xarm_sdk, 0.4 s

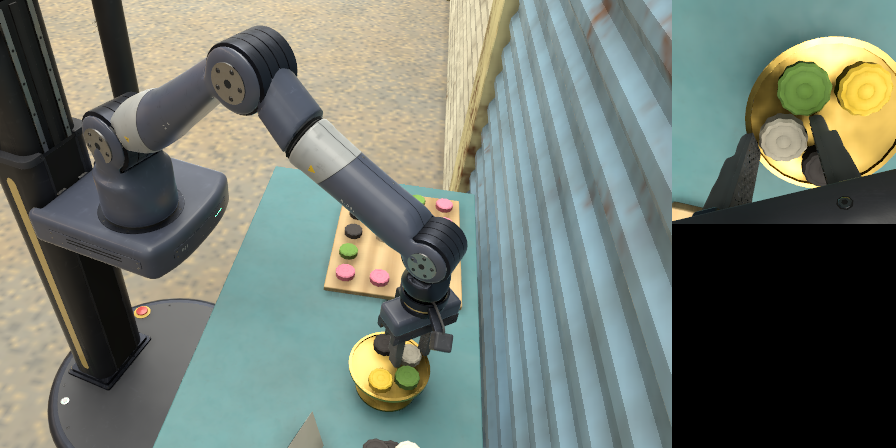R 646 -116 69, 0 0 -100, -67 -74 0, 43. Base. Camera 699 -669 792, -25 71 -65, 93 37 5
arm.set_servo_cartesian([645.8, -116.3, 68.6, -179.9, 0.3, -42.1])
arm.set_gripper_position(334)
base.move(0.0, 0.0, 0.0)

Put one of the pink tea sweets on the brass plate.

arm.set_servo_cartesian([636.8, -101.0, 114.9, -179.5, 0.4, -43.1])
arm.set_gripper_position(372)
base.move(0.2, 0.2, 0.0)
